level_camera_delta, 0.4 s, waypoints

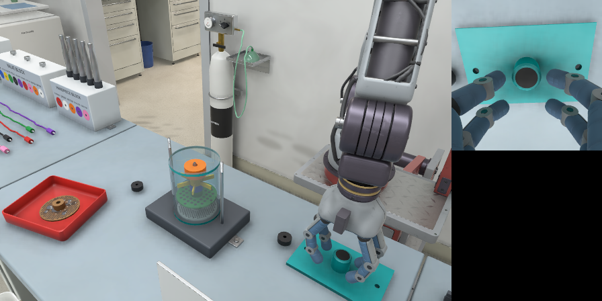R 193 467 398, 0 100 1, 77 1 -63, 42, tips 18 -29 147, 18 29 146, -18 29 147, -18 -28 146. Base. Camera 511, 0 53 85, 100 0 0

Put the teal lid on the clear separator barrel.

R500517500500500500471t500511500i500489500m500490500r500511500 B500500500
